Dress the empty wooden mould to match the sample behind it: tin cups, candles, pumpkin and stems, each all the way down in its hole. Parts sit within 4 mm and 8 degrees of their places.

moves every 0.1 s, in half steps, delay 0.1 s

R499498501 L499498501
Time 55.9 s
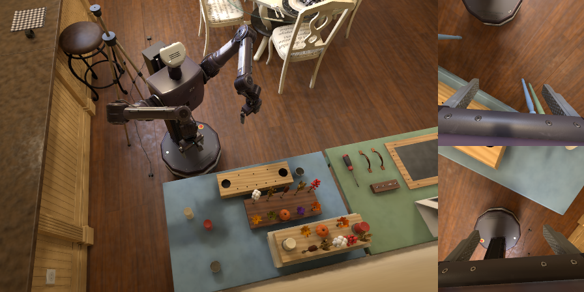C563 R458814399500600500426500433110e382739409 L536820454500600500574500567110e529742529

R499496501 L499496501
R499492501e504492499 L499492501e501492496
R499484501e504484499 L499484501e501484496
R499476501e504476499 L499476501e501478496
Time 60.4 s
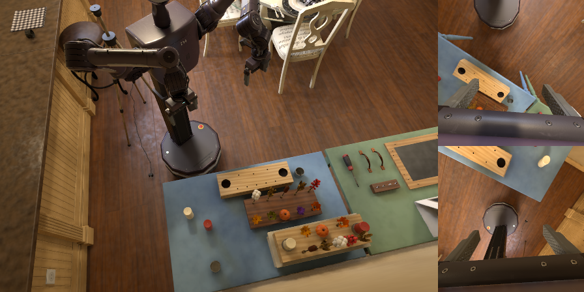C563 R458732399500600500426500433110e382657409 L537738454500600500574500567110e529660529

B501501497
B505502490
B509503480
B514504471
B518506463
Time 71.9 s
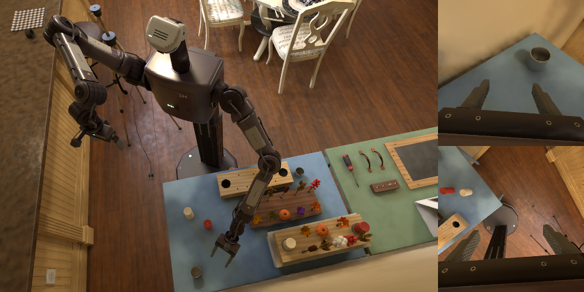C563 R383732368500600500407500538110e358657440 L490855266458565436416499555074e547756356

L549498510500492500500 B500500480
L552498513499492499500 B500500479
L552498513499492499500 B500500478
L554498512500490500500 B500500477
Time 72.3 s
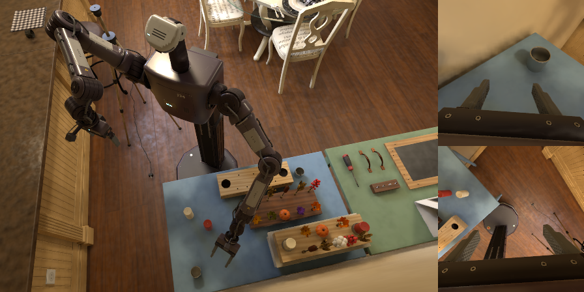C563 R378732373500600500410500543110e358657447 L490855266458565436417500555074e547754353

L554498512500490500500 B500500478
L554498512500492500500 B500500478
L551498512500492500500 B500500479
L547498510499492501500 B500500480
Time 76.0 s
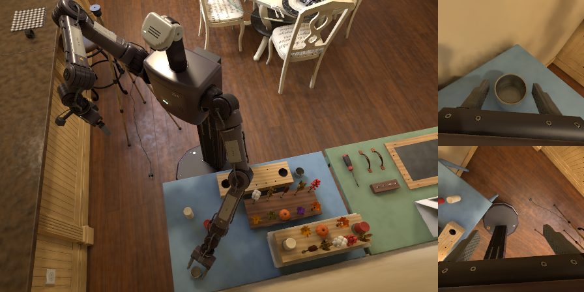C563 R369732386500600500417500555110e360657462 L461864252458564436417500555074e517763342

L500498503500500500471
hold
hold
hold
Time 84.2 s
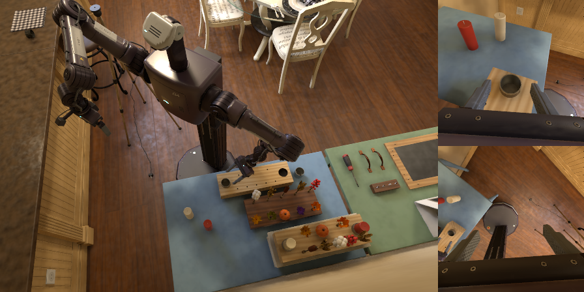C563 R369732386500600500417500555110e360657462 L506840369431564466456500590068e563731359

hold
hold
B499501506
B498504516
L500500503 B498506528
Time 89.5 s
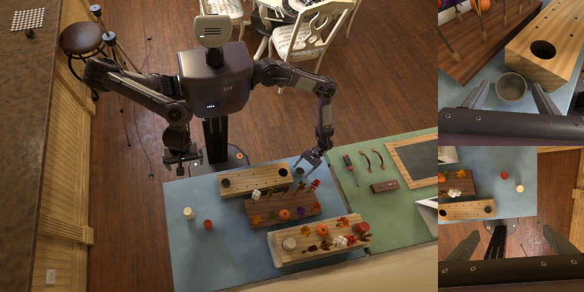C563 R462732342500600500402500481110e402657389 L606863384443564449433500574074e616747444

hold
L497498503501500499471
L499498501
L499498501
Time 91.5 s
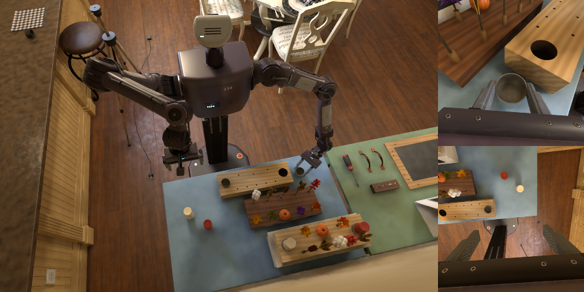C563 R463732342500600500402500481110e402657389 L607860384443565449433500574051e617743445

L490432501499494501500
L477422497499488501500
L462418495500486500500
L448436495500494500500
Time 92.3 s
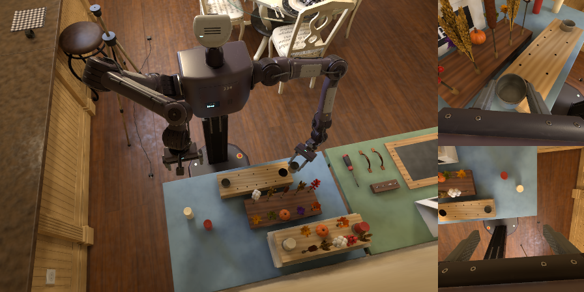C563 R462732342500600500402500481110e402657389 L587841382443565449433500574051e621725453

L460524497500504500500
L483516503
hold
L497498503
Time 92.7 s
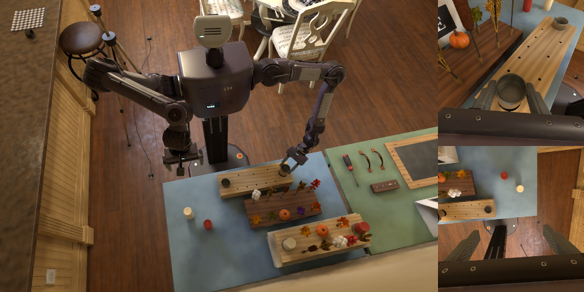C563 R462732342500600500402500481110e402657389 L582845381443565450434500575051e620729451

hold
hold
hold
L497506500
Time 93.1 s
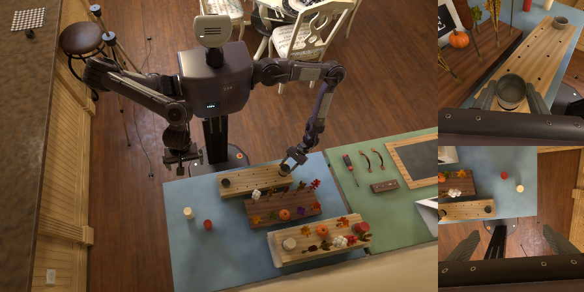C563 R462732342500600500402500481110e402657389 L582845381443565450434500575051e620729451

L499514501
L499516501
L499518501
L497522503
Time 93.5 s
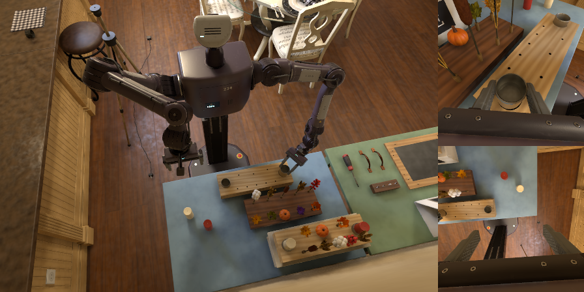C563 R462732342500600500402500481110e402657389 L582849381442564450434500575051e620732450

L500528503
L497530500
L497528500
L497516503
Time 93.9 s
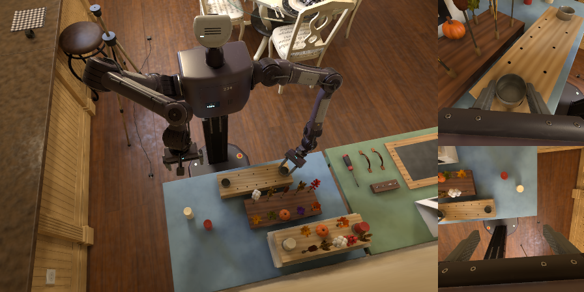C563 R462732342500600500402500481110e402657389 L582856381442564450434500575051e619738447

hold
hold
L499500501500502500500
L499500501500502500517
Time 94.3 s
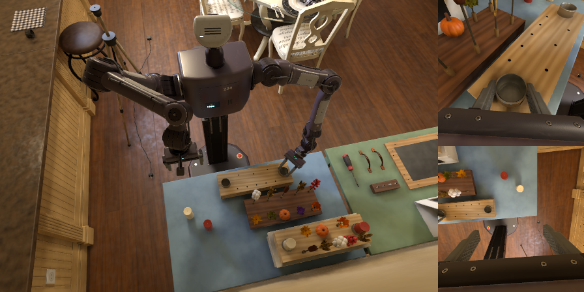C563 R462732342500600500402500481110e402657389 L582856381442564450435500576051e619738447

hold
hold
hold
hold
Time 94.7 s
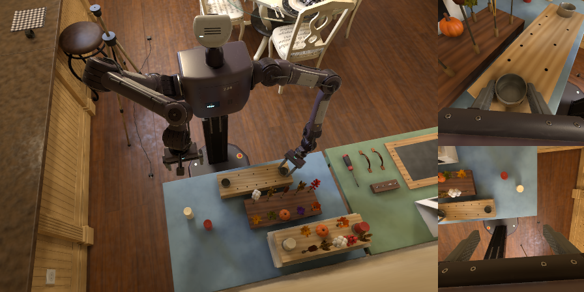C563 R462732342500600500402500481110e402657389 L582856381442564450435500576068e619738447

hold
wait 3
L510482513
L522466523500500500497
L527458527
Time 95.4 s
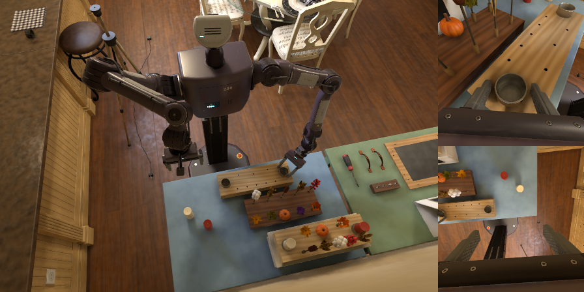C563 R462732342500600500402500481110e402657389 L584852384442565450435500576068e619735449

L521458524
L491466508500500500500
L455474485501498499500
L424478468503498497500
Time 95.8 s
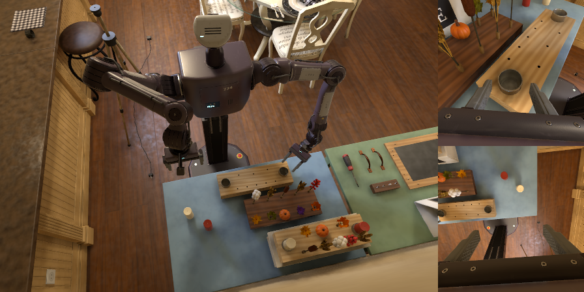C563 R463732342500600500402500481110e402657389 L585846386442565450434500576065e620728452

L408480461503500494500
L400484458501500496500
L397486461503500497500
L397488461e496532465
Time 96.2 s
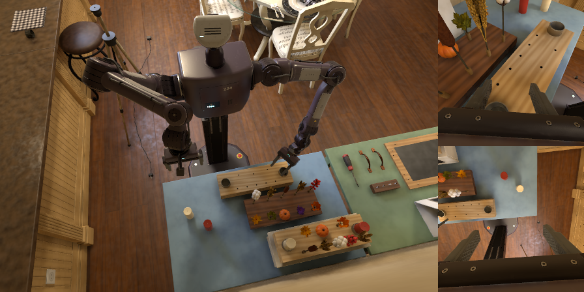C563 R462732342500600500402500481110e402657389 L562842376445568451434500575065e620732449

L397490461501500499500e493538459
L399492459
L396494462501500499500
L396494459
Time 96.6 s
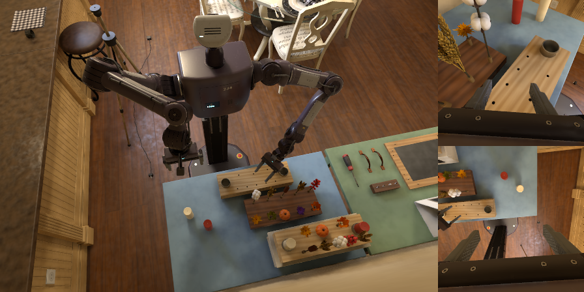C563 R462732342500600500402500481110e402657389 L542840368445569452434500575065e617742440

L397496461
L397498464
L396500462
L397502461499500501500
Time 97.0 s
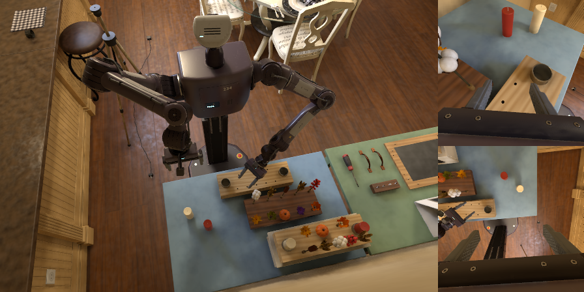C563 R462732342500600500402500481110e402657389 L519840360445569452434500575065e609755428

L397502461497502503500
L399502462
L399504462497500503500
L397504461497500503500
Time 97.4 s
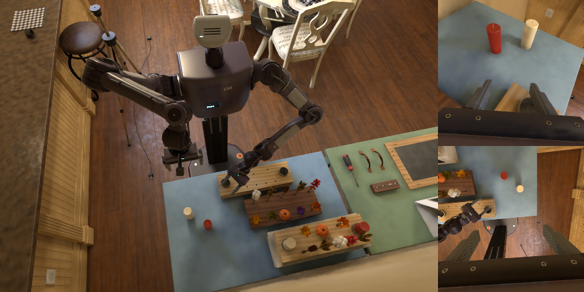C563 R462732342500600500402500481110e402657389 L493841349444567451435500576065e596767417

L399504459497500503500
L401502457497500503500
L403502455497498503500
L404500454
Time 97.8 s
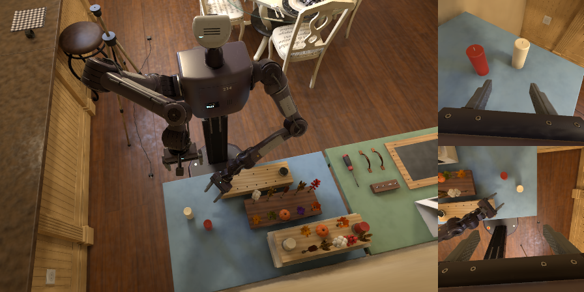C563 R462732342500600500402500481110e402657390 L473842341442565450435500576065e577775406

L410502454499498501500
L430506463
L454508476
L480504489
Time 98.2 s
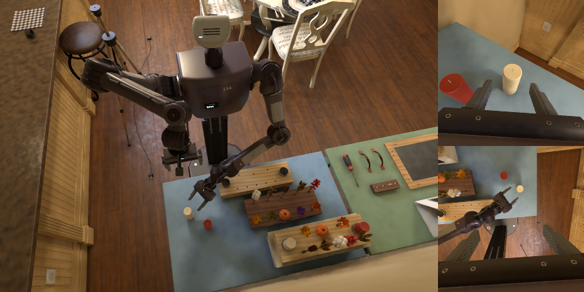C563 R461732341500600500402500481110e402657390 L454844331443564449434500575065e560776400

L496500499
hold
hold
hold
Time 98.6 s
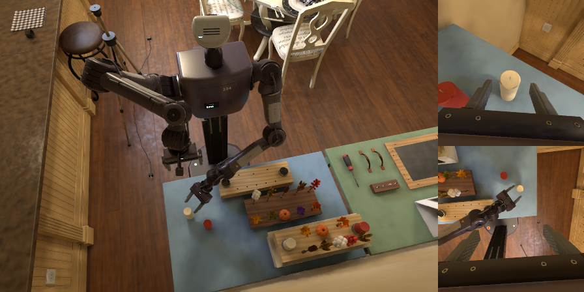C563 R462732342500600500402500481110e402657389 L453844330442564449434500575065e559776399

hold
L503498503
L506498503
hold
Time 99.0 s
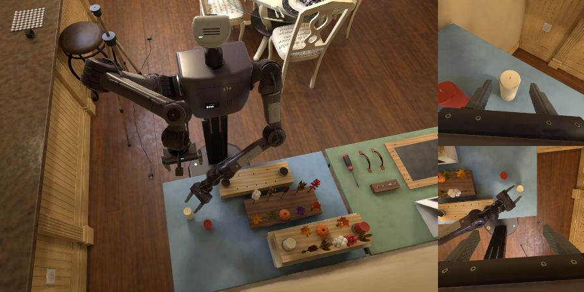C563 R462732342500600500402500481110e402657390 L453844330443564449434500575065e559776399

hold
hold
hold
L493512496
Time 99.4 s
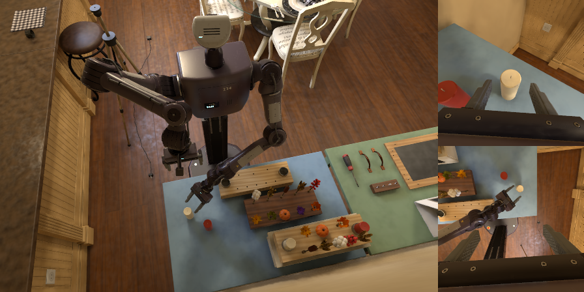C563 R462732342500600500402500481110e402657390 L454844330443564449434500575065e559776399

L485526487500498500500
L480532483
L479534481
L480534483
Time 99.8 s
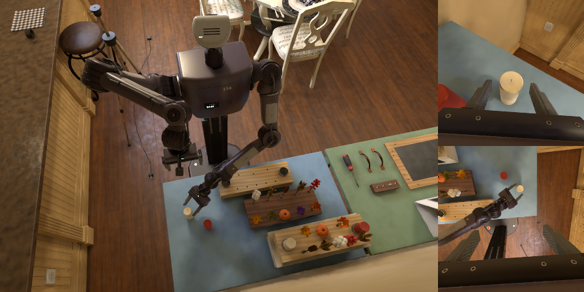C563 R462732342500600500402500481110e402657390 L449851326443564449433500574065e550776398

L485528487
L492514494
L500502500
hold
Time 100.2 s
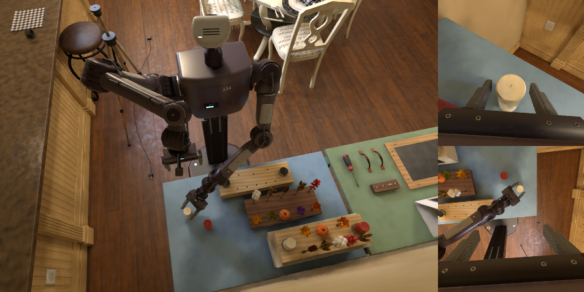C563 R462732342500600500402500481110e402657390 L447856324443564449433500574065e544776398

L503498503500500500472
hold
hold
hold
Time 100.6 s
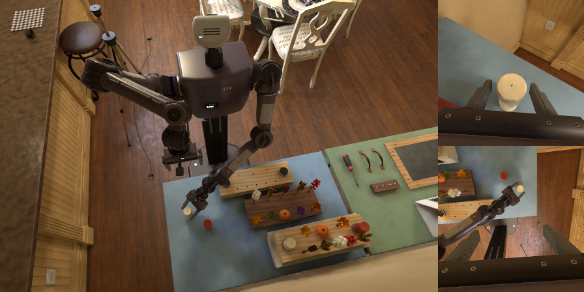C563 R462732342500600500402500481110e402657389 L447856324443564449433500574050e544776398

hold
hold
hold
L501498501500500500493
L501498501500500500504
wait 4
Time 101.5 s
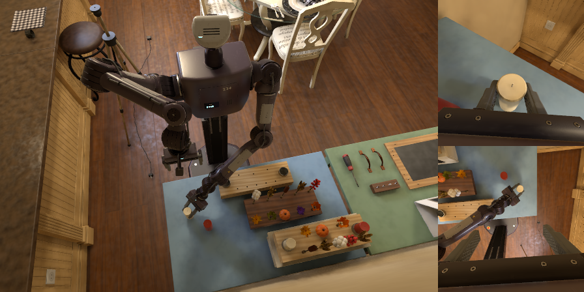C563 R462732342500600500402500481110e402657389 L447856324443564449433500574043e543776398

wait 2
L501480501
L504460504
L520452514500502500500
L539452526500504500500
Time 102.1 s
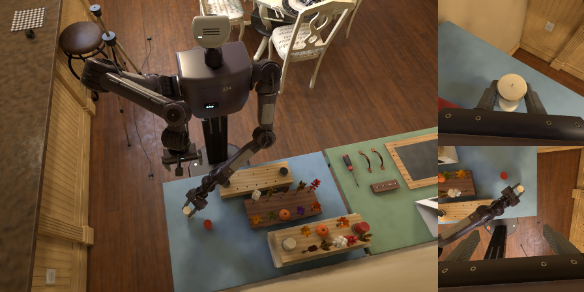C563 R462732341500600500402500481110e402657389 L449849325443565449433500575043e550776397

L560452539499504501500
L575450547
L580452553
L577454556
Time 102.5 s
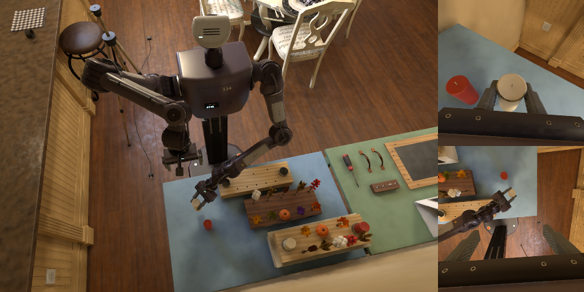C563 R462732342500600500402500481110e402657390 L466837336442564450435500576043e572774401

L574462564500504500500
L571470573500510500500
L573478574500516500500
L574482576500520500500
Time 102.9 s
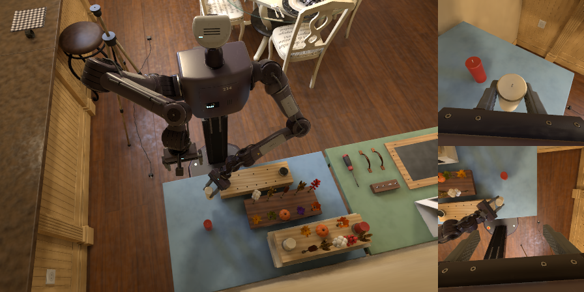C563 R462732342500600500402500481110e402657390 L480832349439565454440501580043e591767410

L576486574500522500500
L573492571500524500500
L557500556501520501500
L538508539501514501500
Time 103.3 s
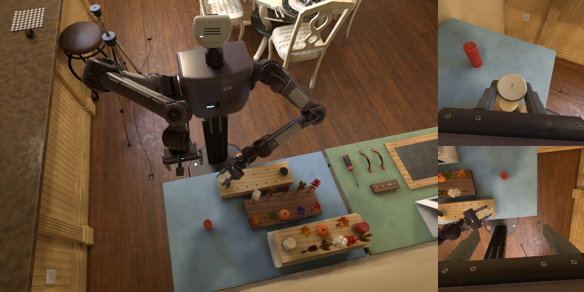C563 R462732342500600500402500481110e402657389 L497830364432564465454500589043e606757420

L517508520
hold
L500500503
L500498503
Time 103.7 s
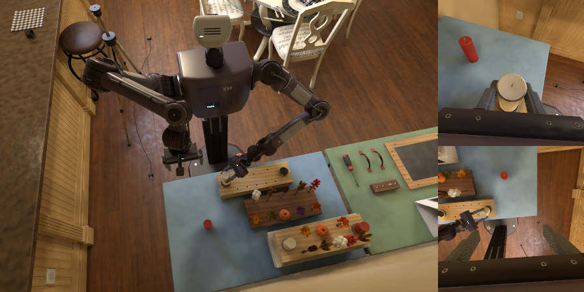C563 R462732342500600500402500481110e402657389 L498831365431564466456500590043e607756422

L500500503
L500506503
L500514503497502500500
L499518501
